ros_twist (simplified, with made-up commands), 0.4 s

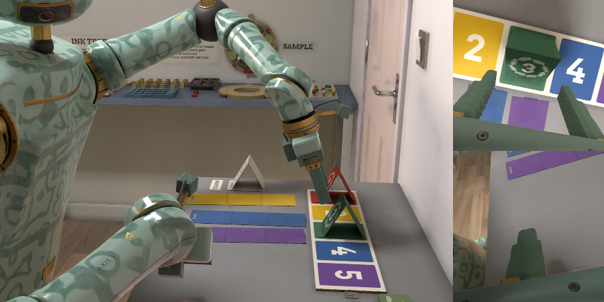R 423 -85 761, -2 82 -57, 100 2 -1, 0. L 655 176 785, 34 1 -94, 1 -100 0, 75. Base. Camera 583 -962 1200, -10 95 -29, 99 10 0

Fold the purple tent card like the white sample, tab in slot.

right_twist: {linear: {x: 0.000, y: 0.000, z: 0.000}, angular: {x: 0.00, y: 0.00, z: 0.00}}
right_gripper: {position: 0.000}
left_twist: {linear: {x: -0.087, y: -0.030, z: -0.088}, angular: {x: -0.02, y: 0.52, z: 0.08}}
left_gripper: {position: 0.030}
cmd_vel: {linear: {x: 0.000, y: 0.000}, angular: {z: 0.000}}
